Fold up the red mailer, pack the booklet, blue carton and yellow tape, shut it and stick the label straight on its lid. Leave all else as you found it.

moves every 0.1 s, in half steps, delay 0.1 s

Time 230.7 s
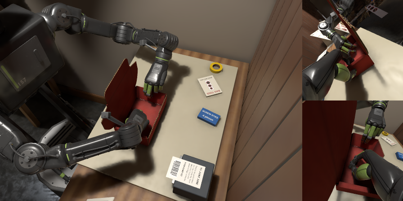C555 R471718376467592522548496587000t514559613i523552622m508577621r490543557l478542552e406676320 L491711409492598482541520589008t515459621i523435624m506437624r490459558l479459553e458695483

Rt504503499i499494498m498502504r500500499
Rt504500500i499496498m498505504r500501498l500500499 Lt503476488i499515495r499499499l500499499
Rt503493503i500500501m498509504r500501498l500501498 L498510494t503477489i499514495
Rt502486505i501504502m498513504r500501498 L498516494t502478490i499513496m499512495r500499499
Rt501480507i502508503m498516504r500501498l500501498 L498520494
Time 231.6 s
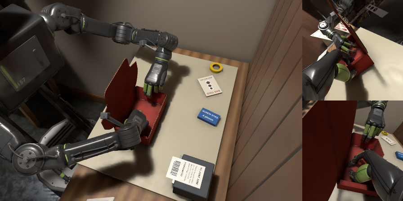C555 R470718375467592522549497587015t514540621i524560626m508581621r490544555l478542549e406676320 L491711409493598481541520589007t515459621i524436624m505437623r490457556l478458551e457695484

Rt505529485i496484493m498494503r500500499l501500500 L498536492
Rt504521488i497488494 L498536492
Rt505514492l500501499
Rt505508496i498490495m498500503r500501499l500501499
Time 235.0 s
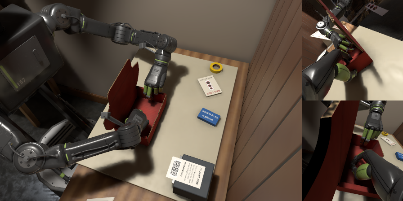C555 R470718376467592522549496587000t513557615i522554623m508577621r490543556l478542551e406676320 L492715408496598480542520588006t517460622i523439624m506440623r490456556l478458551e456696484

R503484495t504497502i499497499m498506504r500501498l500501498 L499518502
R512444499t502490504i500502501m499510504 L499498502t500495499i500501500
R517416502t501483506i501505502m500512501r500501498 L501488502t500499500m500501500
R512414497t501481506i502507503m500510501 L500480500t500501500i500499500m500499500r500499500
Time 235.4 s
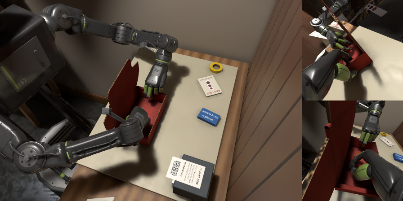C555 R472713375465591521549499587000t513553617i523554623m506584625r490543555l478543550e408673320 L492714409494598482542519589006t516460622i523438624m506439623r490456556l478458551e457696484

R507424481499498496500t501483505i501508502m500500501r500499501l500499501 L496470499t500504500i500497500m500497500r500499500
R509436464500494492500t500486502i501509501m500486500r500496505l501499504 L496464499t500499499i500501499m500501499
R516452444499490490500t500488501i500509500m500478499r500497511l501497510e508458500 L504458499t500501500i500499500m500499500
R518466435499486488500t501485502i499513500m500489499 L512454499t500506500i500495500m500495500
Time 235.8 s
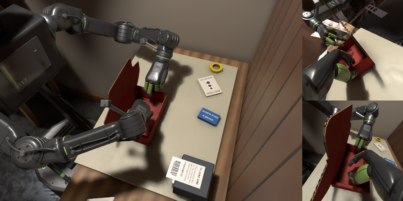C555 R475696370468593519546498589028t514531623i525565626m506583626r490541558l478541552e410664320 L492708409492598482541519589010t516462622i524437624m506438623r490456556l478458551e458694484

R516472429500486485500t501480501i499518499m500506499 L518454504501498502500t499524502i500480502m500481502r500500503l500501504
R511474433500490484500i499515500r500500502 L518456512503496503500t499525502i500482501m500481502r500502504l500501503
R500476436499498480500 L519458518503492505500t499520501i500487500m500486501r500503507l501502506
R487482443500504475500 L521462523504488507500i500495500m500494500
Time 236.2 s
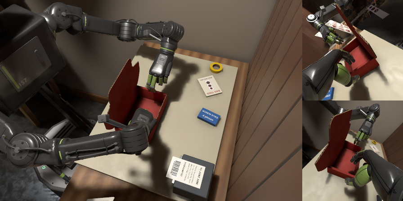C555 R479691357476596517538494592054t515512624i524582625m506582625r490540565l478539559e411658319 L496700410491598483540519590044t516481624i524421626m506422625r490456559l478459554e463690482

R481486445499508473500 L523464525506486509500t500504500m500497500r500501502l500500503
R481488451500510475500 L524466527506488509500r500500502l500500502
R486492471500506485500 L524468527506488509500e515466509
R493498489 L523470525506488507500e512462515
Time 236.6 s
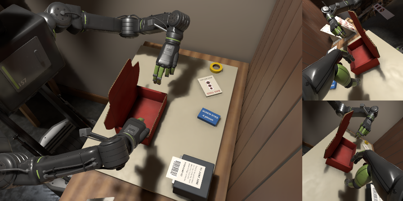C555 R477687344496599517542486590060t515509624i523585626m506584625r490540566l478539559e400661306 L502691416485598486529517594059t515490624i524416626m506416625r490459564l478461559e466684482

L515480519503492503500r500501501e509474510
Lr500501501
hold
hold
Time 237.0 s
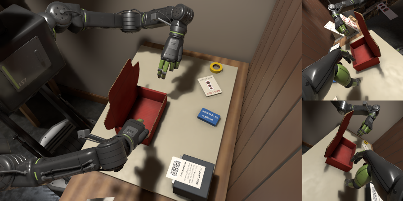C555 R477687344496599517542486590060t515509624i523585626m506584625r490540566l478539559e399661305 L505688420483598487524516596060t515490624i524416626m506416625r490460565l479461559e467679485

hold
hold
L496498501
hold
L496498499
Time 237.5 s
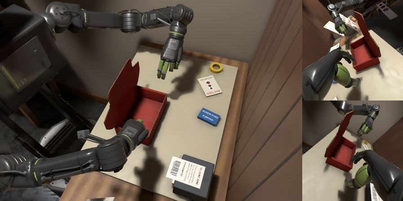C555 R477687344496599517542486590060t515509624i523585626m506584625r490540566l478539559e399661305 L504688419484598488524516596060t515490624i524416626m506416625r490460566l479461559e467679485

hold
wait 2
Lt500503500i499497500m499505499
Lt500509501i497490501m499521490
Lt500516500i494483499m499534472
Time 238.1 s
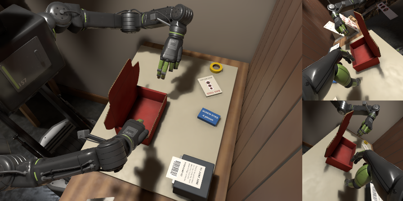C555 R477687344496599517542486590060t515509624i523585626m506584625r490540566l478539559e399661305 L504689419484598488524516596060t515492624i523414626m506419624r490460566l479461559e467679485

Lt500518499i494483498m500532457
Lt500513498i495489497m502519466
hold
Lm500502493
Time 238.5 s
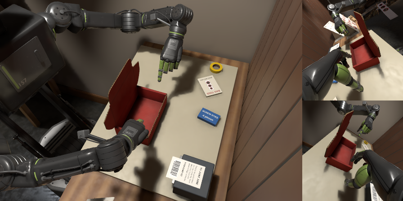C555 R477687344496599517542486590060t515509624i523585626m506584625r490540566l478539559e399661305 L504689419484598488524516596071t515511624i517395624m506455583r490460566l479461559e467679485

Lm500500495
R494500500501502498500 L500498500502498499500t500496501i499502500m500500496
R476512502505512488500e453526465 L512500505502482501500
R453526504510524477500e411550439 L521502511501464504500t500495501m500500499
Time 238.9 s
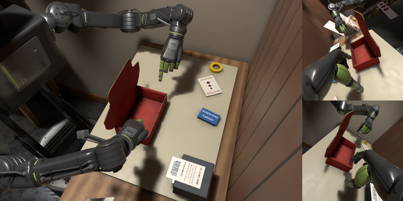C555 R477688344498598517543485589060t515509624i523585626m506584625r490540566l478539559e399662304 L505689419484598488522516596066t515510624i515401626m506457575r490460566l479461559e467679485

R445528504510524475500 L527504516501452504500t500494502i500500501m500500499
R466512503507514486500 L533506516503446503500t500498501i500495499
R488502503 L542510520503438503500t500501500i500496499
R501500502502500499500 L547512521503436503500t500502499
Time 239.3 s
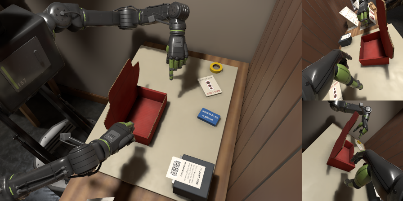C555 R469692345514597522552474581061t515509624i523585626m506584625r490540566l478539559e382670294 L512690422486598484485514598062t515506625i515401626m506457574r490460566l479461559e464679491

L545510521503436503500
L540506518503438503500
L540506516503436503500
R496498499 L540506518503436503500
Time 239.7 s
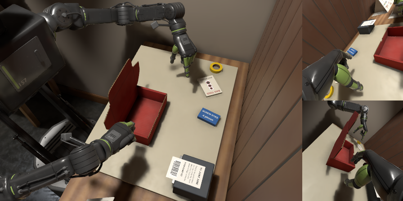C555 R470692345514596522552473581061t515509624i523585626m506584625r490540566l478539559e382671294 L521693426490598481446511584064t515507624i515400625m506457574r490460566l479461559e460678497

L540508518501436504500
L542508518501438504500
L542508518503436505500
L540508516503436505500
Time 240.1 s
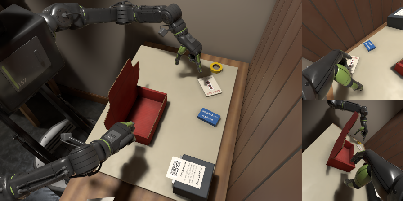C555 R469692345514596522552474581061t515509624i523585626m506584625r490540566l478539559e382671294 L532695431497598479411507545064t515507624i515400625m506457574r490460566l479461559e459678499

L541508516503436503500
L541508516503436503500
L541506516503436505500
L540508516503436505500
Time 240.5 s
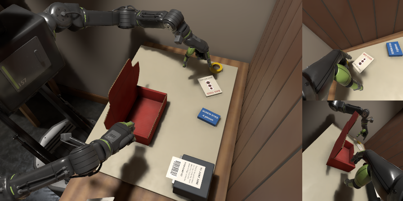C555 R469692345514596522552474581061t515509624i523585626m506584625r490540566l478539559e382671294 L542697435503598481400503499064t515507624i515400625m506457574r490460566l479461559e462680493

L535506514503444505500
L519502508503468503500
hold
L496498501502498499500
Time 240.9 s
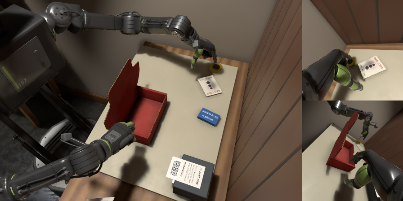C555 R469692345514596522552474581061t515509624i523585626m506584625r490540566l478539559e382671294 L549699437505598483405500468064t515507624i515400625m506457574r490460566l479461559e467680483

hold
hold
B502500498
B509502491
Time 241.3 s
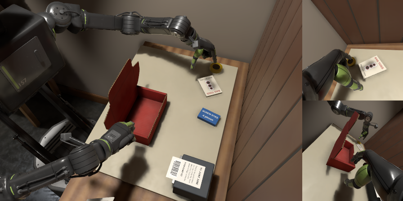C555 R469692345514596522552474581061t515509624i523585626m506584625r490540566l478539559e382671294 L548699437506599484406500467064t515507624i515400625m506457574r490460566l479461559e468680483

B518504483
B521505480
B514503487
hold
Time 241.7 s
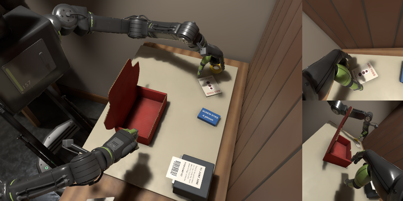C555 R473693338515596522556474579061t515509624i523585626m506584625r490540566l478539559e383671292 L557700426504599484404500471064t515507624i515400625m506457574r490460566l479461559e476680476

hold
hold
hold
hold
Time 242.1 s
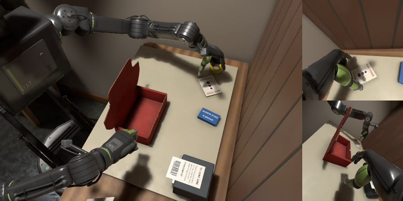C555 R472692338516596521555473579061t515509624i523585626m506584625r490540566l478539559e383671291 L555698426505599484404500471064t515507624i515400625m506457574r490460566l479461559e478680476

hold
hold
hold
hold
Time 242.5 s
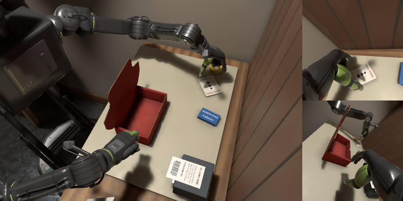C555 R473693337515596522556474579061t515509624i523585626m506584625r490540566l478539559e383671291 L557699426505599484404500472064t515507624i515400625m506457574r490460566l479461559e478680475

hold
L497498499
hold
L497496499499500498500
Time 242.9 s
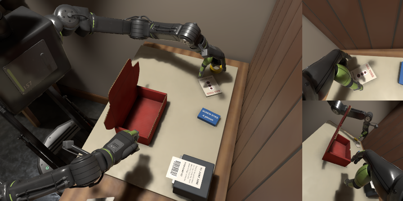C555 R473692337515596522556473579061t515509624i523585626m506584625r490540566l478539559e383671291 L556699426505599484404500472064t515507624i515400625m506457574r490460566l479461559e478681475

hold
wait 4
L498496501
hold
hold
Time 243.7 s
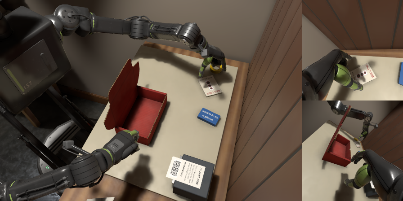C555 R473692338515596522556473579061t515509624i523585626m506584625r490540566l478539559e383671291 L556699426505599484404500472064t515507624i515400625m506457574r490460566l479461559e478681475

hold
L497532499500502500500
L497568499
L496578501500502500500
L496566501
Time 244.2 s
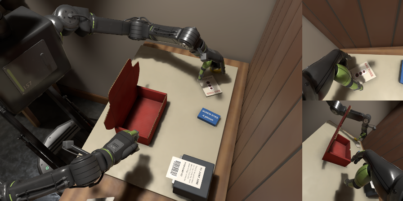C555 R473692337515596522556473579061t515509624i523585626m506584625r490540566l478539559e383671291 L557706426505599484404500472064t515507624i515400625m506457574r490460566l479461559e476683476

L497550499
L497536499
L497518499
hold
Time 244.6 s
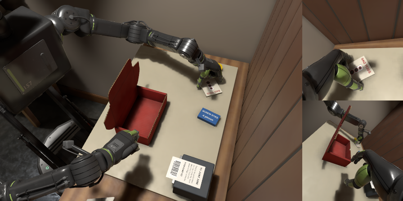C555 R473692338515596522556473579061t515509624i523585626m506584625r490540566l478539559e383671291 L557718426505599484404500473064t515507624i515400625m506457574r490460566l479461559e473688477

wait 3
L498498501
hold
L497500499
L497500499
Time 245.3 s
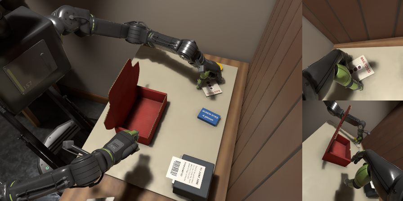C555 R473692338515596522556474579061t515509624i523585626m506584625r490540566l478539559e383671291 L557719426505599484404500473064t515507624i515400625m506457574r490460566l479461559e473688477

L497500499
L497500499
hold
hold
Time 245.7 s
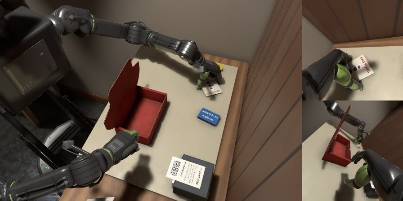C555 R473692338515596522556473579061t515509624i523585626m506584625r490540566l478539559e383671291 L557720426505599484404500473064t515507624i515400625m506457574r490460566l479461559e473688476

Lt500493500i500503500
hold
Li500504500
Lt500492501i500504500
L498500501t500492501i500505500
Li500504500
Li500504500
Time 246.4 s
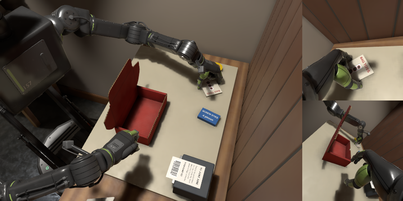C555 R473692338515596522556473579061t515509624i523585626m506584625r490540566l478539559e383671291 L556720425505599483404500473056t515502624i515405626m506457574r490460566l479461559e473688476

Li500504500
Li500504500
L498500501i500505500
Lt500499500i500505500
Li500505500
L498500501t500495500i500503500
